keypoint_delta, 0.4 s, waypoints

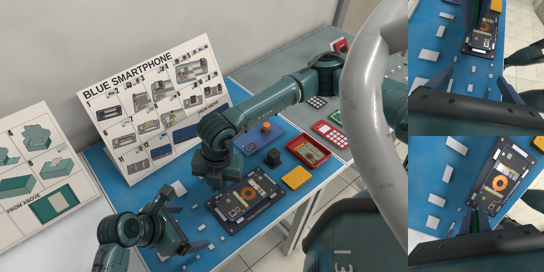R -6 634 389, 0 100 0, 98 0 -22, 12. L -77 658 301, 52 76 37, 58 0 -81, 100. Base. Camera 1525, -5 75 66, 100 7 0

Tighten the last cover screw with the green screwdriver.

R494502499518500479485499519 L500500500500500500500500500 B500500500
